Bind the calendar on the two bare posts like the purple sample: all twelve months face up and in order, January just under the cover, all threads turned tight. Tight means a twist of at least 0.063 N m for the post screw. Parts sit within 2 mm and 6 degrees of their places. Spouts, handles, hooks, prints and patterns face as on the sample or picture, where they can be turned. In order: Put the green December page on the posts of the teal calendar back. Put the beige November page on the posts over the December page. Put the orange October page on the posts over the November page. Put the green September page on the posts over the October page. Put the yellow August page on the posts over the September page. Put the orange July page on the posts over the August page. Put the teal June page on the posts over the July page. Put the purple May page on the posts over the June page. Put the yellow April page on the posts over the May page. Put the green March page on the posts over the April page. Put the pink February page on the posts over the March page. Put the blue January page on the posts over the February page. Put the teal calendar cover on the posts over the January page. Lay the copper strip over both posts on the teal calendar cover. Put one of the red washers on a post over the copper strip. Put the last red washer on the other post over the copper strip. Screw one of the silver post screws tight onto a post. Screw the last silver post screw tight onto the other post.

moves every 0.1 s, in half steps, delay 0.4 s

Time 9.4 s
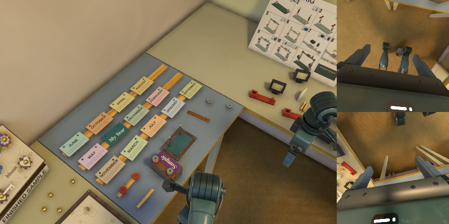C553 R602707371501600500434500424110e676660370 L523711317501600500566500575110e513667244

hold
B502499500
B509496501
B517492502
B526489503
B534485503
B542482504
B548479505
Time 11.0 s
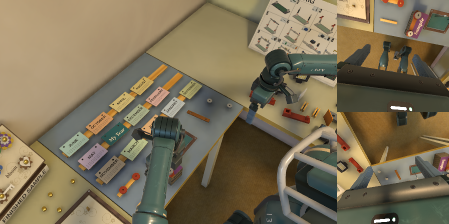C553 R578707413501600500437500423110e654660411 L500711357501600500564500577110e495667280

B554477505
B550478505
B544481504
B537484504
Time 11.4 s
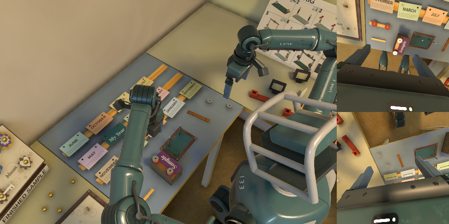C553 R562707439501600500438500421110e639660439 L486711381501600499562500578110e482667305

B529487503
B521491502
B512495501
hold
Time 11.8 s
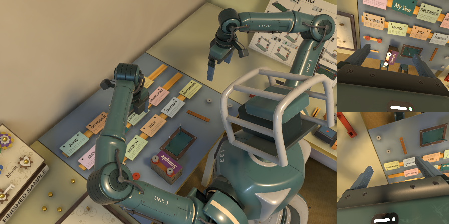C553 R550707458501600499439500420110e626660461 L474711400501600499561500579110e471667324

hold
hold
hold
hold
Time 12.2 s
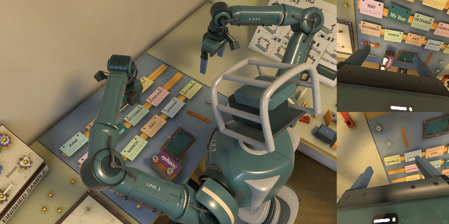C553 R545707466501600499440500420110e620660470 L470711407501600499561500580110e466667333

hold
hold
E511510
E533530
E554549
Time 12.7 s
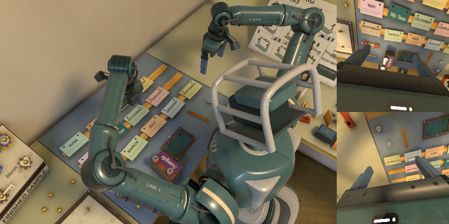C553 R545707465501600500440500420110e620660470 L470711406501600500561500580110e466667333

E558553
E542539
hold
hold
hold
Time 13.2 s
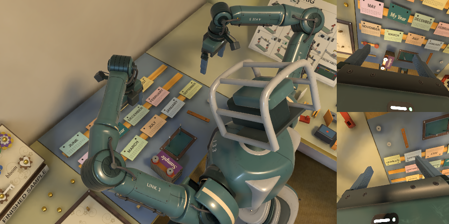C553 R545707465501600500440500420110e620660470 L470711407501600500561500580110e466667333

hold
hold
hold
hold
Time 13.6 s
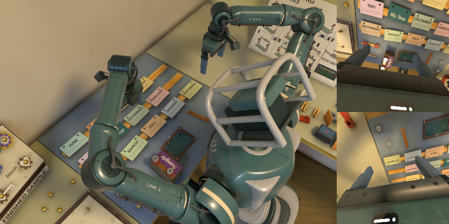C553 R545707465501600500440500420110e620660470 L470711407501600500561500580110e466667333

hold
R502498503500502500500
R505496506501504502500
R506494508502506503500
R510494510501508504500e517502492
R512492513502512506500e521502492
R514490515502514506500e524504492
R516488515502514506500e526506491
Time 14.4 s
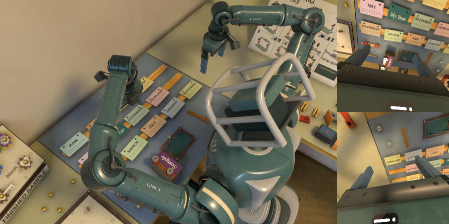C553 R546706466500600500439500421110e621660470 L470711407501600500561500580110e466667333

R519488518503516508500e530508490
R523486520503518510500e534510489
R524486522503520510500e537512490
R524486522501522512500e537516490
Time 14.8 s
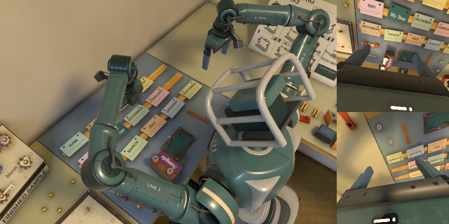C553 R548704469496600501432499426110e625661469 L470711407501600500561500580110e466667333

R527486522501522512500e539518488
R530488523500524513500e540522487
R531490522499524516500e542526489
R531490522498524517500e542530489
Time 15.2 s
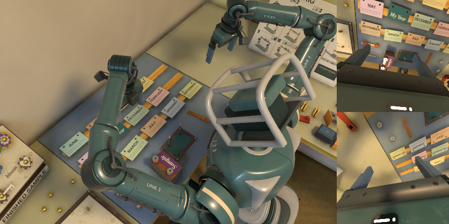C553 R553702473490599504423495436110e632663467 L470711407501600500561500580110e466667333

R531490522498524517500e540534490
R528494521496526515500e537536492
R527496520495524516500e535538494
R526498518493524518500e535544496
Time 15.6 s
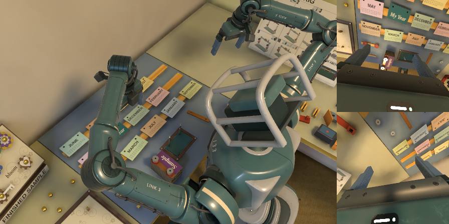C553 R559699478480598507414486450110e641668464 L470711407501600500561500580110e466667333

R525498516493522520500e532548499
R519500516492520519500e528550501
R516502515490520520500e522550503
R512504513489520518500e518552507
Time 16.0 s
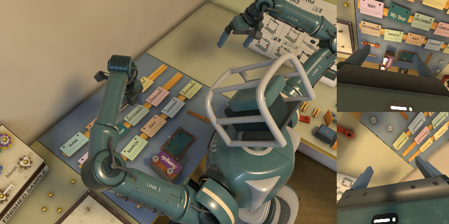C553 R566697482469595508409473468110e650676463 L470711407501600500561500580110e466667333

R507504510489518518500e513552510
R502504509490514517500e505548514
R498504507490514517500e502550516
R492502503488512517500e497550520
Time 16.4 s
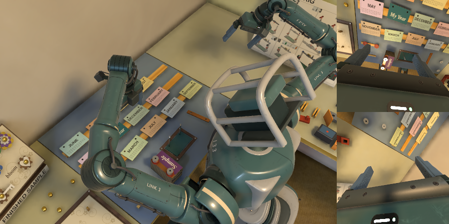C553 R570697486456590508411458485110e656687463 L470711407501600500561500580110e466667333

R487500502489510516500e490542523
R483498500491508514500e488542524
R478496497491508514500e484536525
R476492495491506514500e481528524
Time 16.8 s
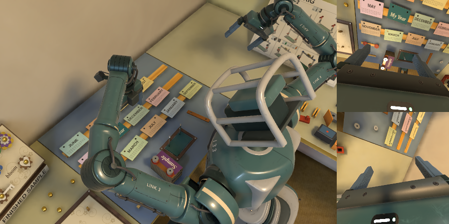C553 R571698488445583507417445499110e658698465 L470711407501600500561500580110e466667333

R472490493491504512500e479526528
R471488492494504509500e474516529
R470486487496504508500e473510528
R472482486496504508500e475506526
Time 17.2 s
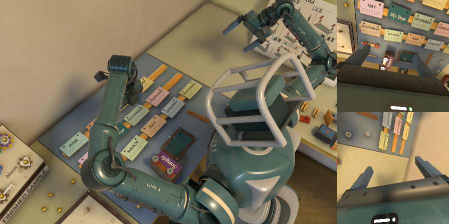C553 R567698488436577505424436510110e655707470 L470711407501600500561500580110e466667333

R472478486498504507500e474500525
R471476484498504507500e474494522
R472478483499504506500
R475476484502504506500
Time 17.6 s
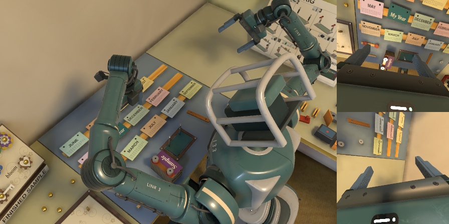C553 R561695486430572503430431515110e650711476 L470711407501600500561500580110e466667333

R474476482502506503500e473482518
R462488476494506492500e464462519 Le499494498
R446512471483506478500e448444524
R434532465476508465500
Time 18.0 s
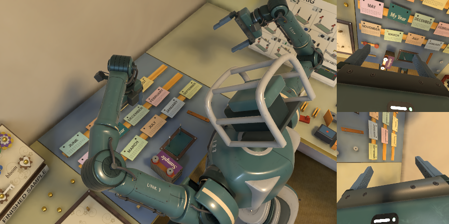C553 R555691483427568505433428519110e644710481 L470711407501600500561500580110e466667333

R432542463476510458500
R446542468481512462500
R457542472484512465500e430454513
R458540471488512467500e435454507
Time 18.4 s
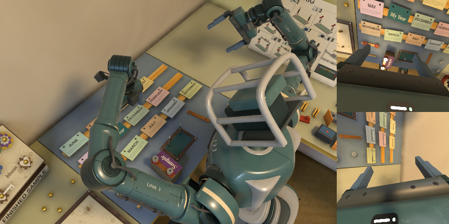C553 R548689479430571504432431524110e637705485 L470711406501600499561500580110e466667333

R464538472492512469500
R471536474496514471500
R475534476497514472500
R479530478498512477500
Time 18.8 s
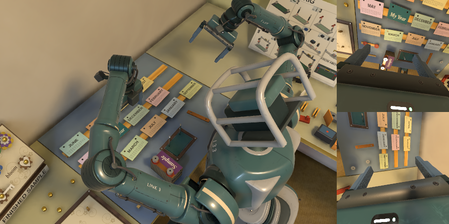C553 R536698471454589497418459539110e620692490 L470710407501600500561500580110e466667333

R483528480500510477500
R485526484502510479500
R486524485501510482500
R489518486502510486500e471482492
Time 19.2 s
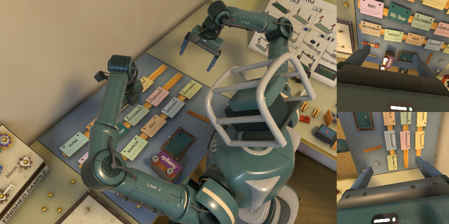C553 R529706466475597496415480549110e606684490 L470711407501600499561500580110e466667333

R492514489503508488500
R493512490503506490500
R495512494502504493500
R498508494501502494500
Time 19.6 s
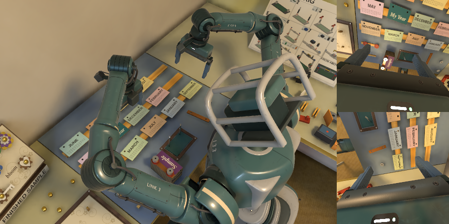C553 R525711462491600497417494556110e596681489 L470711407501600500561500580110e466667333

hold
hold
hold
R482512496500500500460 L493516490500482500460
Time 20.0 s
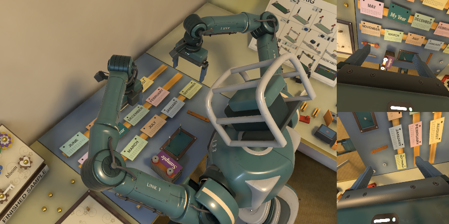C553 R524714460498600500420499560110e591678488 L470711407501600500561500580110e466667333

R463528490500500500460 L484536479500462500460
R441544485500500500462 L472560466500440500462
R428552481 L468574457500426500500
R420558480 L465580454500418500500e492518449
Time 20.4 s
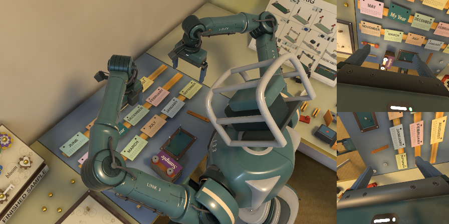C553 R524715459500600500420500560110e590678488 L470711407501600500561500580110e466667333

R419560479e424510479 L464582452500414500500e493518450
R419558479 L464580452501414502500e492520453
R418558477 L466582451501412502500e492524456
R419560479 L466580455502416499500e486540461
